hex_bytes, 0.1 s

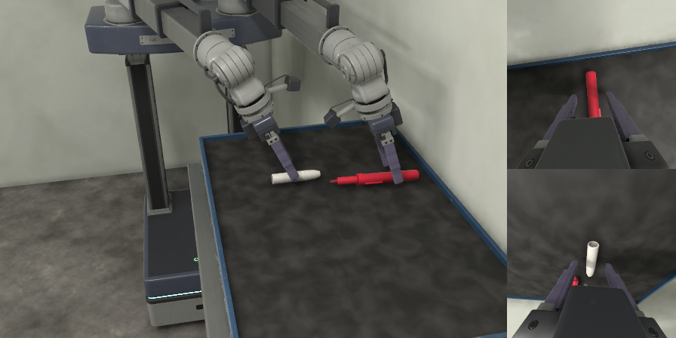R 52 567 942, 42 91 7, -17 0 99, 53. L 257 576 934, 32 94 4, 12 0 -99, 56. Camera 1566, -2 52 85, 100 3 0

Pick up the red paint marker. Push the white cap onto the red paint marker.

80B8038407F69058038007F78018257F87017FD800
